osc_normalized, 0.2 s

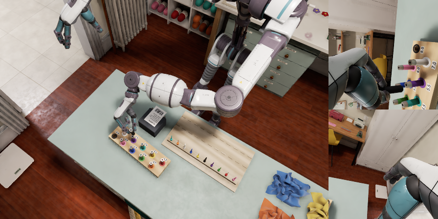R 750 -291 586, -1 0 -100, 98 -20 -1, 119, tips 21 -13 152, 30 130 154, 6 130 155. L 794 -31 172, 18 69 -70, -96 29 4, 2, tips 22 -42 153, 24 -73 155, 9 -56 79. Base. Camera 1027 415 1242, -35 -33 -87, -70 72 1

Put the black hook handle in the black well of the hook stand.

[0.000, 0.000, 0.000, 0.000, 0.000, 0.000, -1.00, 0.000, 0.000, 0.000, 0.000, 0.000, 0.000, 0.000, 0.000, 0.000, 0.151, -0.259, -0.099, 0.082, -0.088, 0.067, 1.00, 0.000, 0.000, 0.000, 0.000, 0.000, 0.000, 0.000, 0.000, 0.000, 0.000, 0.000, 0.000]
